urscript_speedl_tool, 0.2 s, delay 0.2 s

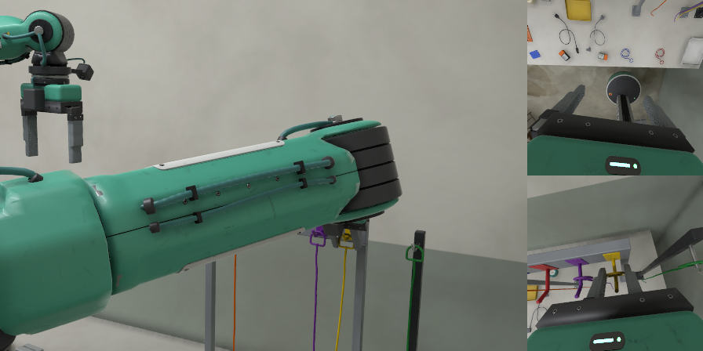R 168 319 1124, 28 77 57, 91 -2 -42, 33. L -371 153 1066, 0 100 0, 83 0 -56, 110. Camera 1574, 0 17 99, 100 -3 0

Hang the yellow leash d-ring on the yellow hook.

speedl(in_tool([0.000, 0.000, 0.000, 0.00, 0.00, 0.00]), a=5) # right
rq_move(193) # right
speedl(in_tool([0.000, 0.000, 0.000, 0.00, 0.00, 0.00]), a=5) # left
rq_move(0) # left
